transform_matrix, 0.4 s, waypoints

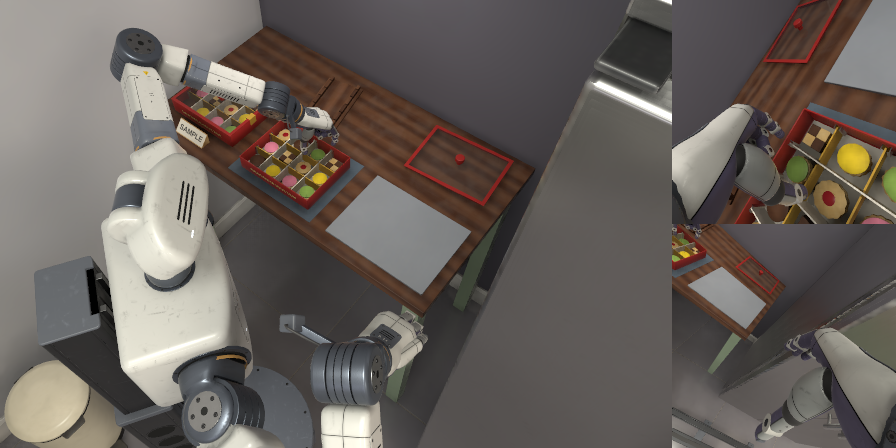R 320 -231 401, 0 0 -100, 82 57 0, 96, tips 15 -12 123, 21 106 124, 4 106 125, -13 107 122, -28 104 102. L 447 481 73, 0 0 -100, -100 -4 0, 46, tips 15 -4 125, 15 -87 125, 6 -44 75, -10 -40 66, -22 -39 59. Base. Camera 166 -507 1238, 17 52 -83, 94 -33 -1
right matrix: -0.573 0.819 0.002 0.320 0.819 0.573 0.001 -0.231 0.000 0.002 -1.000 0.401; gripper: 0.096; thumb: 0.015 -0.012 0.123; index: 0.021 0.106 0.124; middle: 0.004 0.106 0.125; ring: -0.013 0.107 0.122; little: -0.028 0.104 0.102
left matrix: 0.036 -0.999 0.001 0.447 -0.999 -0.036 0.002 0.481 -0.002 -0.001 -1.000 0.073; gripper: 0.046; thumb: 0.015 -0.004 0.125; index: 0.015 -0.087 0.125; middle: 0.006 -0.044 0.075; ring: -0.010 -0.040 0.066; little: -0.022 -0.039 0.059
base: 0.000 0.000 0.000

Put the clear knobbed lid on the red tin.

right matrix: -0.573 0.819 0.001 0.320 0.819 0.573 0.001 -0.230 0.000 0.001 -1.000 0.401
left matrix: 0.058 -0.998 -0.003 0.562 -0.998 -0.058 0.005 0.439 -0.005 0.003 -1.000 0.072; gripper: 0.029; thumb: 0.015 -0.015 0.125; index: 0.015 -0.075 0.125; ring: -0.010 -0.040 0.065; little: -0.021 -0.039 0.059
